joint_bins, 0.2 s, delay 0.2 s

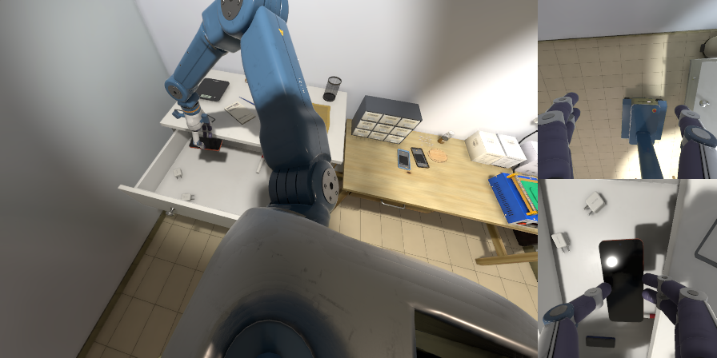R joints 140 42 93 -43 -47 80, 518 -446 186, 0 0 -100, 22 -98 0, 41, tips 0 -31 145, 12 28 146, -12 28 146. L joints 133 0 61 0 -71 90, 660 225 343, -1 0 -100, 0 -100 0, 126, tips 0 75 145, 12 -74 147, -12 -74 147. Torso joints 684. Camera 102 -62 746, 17 -47 -86, -93 -36 2

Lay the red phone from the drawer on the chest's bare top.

137 152 120 107 116 130 54 128 128 128 128 128 128 128 128 128 128 128 128 128 128 128 255 128 128 128 128 128 128 128 128 128 128
